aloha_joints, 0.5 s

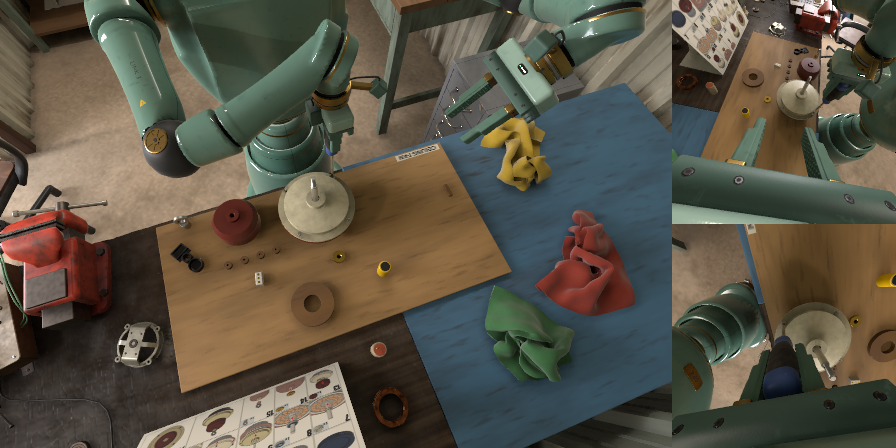R joints 86 1 -74 104 133 -139 -118, 365 58 222, 1 0 -100, 100 1 1, 29. L joints 85 57 -51 92 156 -109 -15, 501 237 359, -1 -71 -70, -100 1 0, 45. Torso joints 291. Base. Camera 770 -78 801, -36 13 -93, 34 94 0
[1.477, 0.997, -0.891, 1.608, 2.717, -1.910, -0.270, 0.41, 1.500, 0.013, -1.295, 1.823, 2.320, -2.420, -2.052, 0.26, 0.291, 0.000, 0.000, 0.000]

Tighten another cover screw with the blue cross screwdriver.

[1.477, 0.995, -0.892, 1.603, 2.718, -1.912, -0.272, 0.41, 1.537, 0.030, -1.363, 1.816, 2.256, -2.289, -1.771, 0.17, 0.291, 0.000, 0.000, 0.000]
